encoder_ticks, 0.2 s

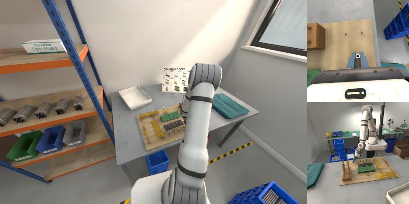R joints 27 36 124 -88 25 -41, 457 -303 859, 7 -50 -86, -99 -13 0, 13. Torso joints 518. Base. Camera 7 131 1559, 75 -17 -64, -22 -98 0
2352,2461,3461,1049,2328,1584,13,518,0,0,2048

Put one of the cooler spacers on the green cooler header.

2352,2444,3463,1082,2329,1547,7,518,0,0,2048
